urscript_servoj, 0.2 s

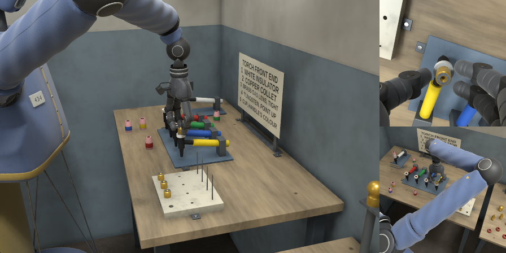R joints 124 25 -111 118 -71 24 59, 636 -44 138, 0 -1 -100, -53 85 0, 28, tips 0 -26 177, 15 24 178, -15 25 178. Torso joints 538. Base. Camera 731 -1221 611, -5 93 -37, 100 4 -2
servoj([2.1681, 0.4391, -1.9428, 2.0634, -1.2342, 0.4239, 1.0331])
rq_move(208)
set_thumb([0.000, -0.026, 0.177])
set_index([0.015, 0.024, 0.178])
set_middle([-0.015, 0.025, 0.178])
set_torso([0.538])
set_base([0.000, 0.000, 0.0000])

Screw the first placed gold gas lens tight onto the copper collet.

servoj([2.1914, 0.4295, -1.9725, 2.0639, -1.2030, 0.4312, 0.6112])
rq_move(207)
set_thumb([0.000, -0.027, 0.177])
set_index([0.015, 0.025, 0.178])
set_base([0.000, 0.000, 0.0002])
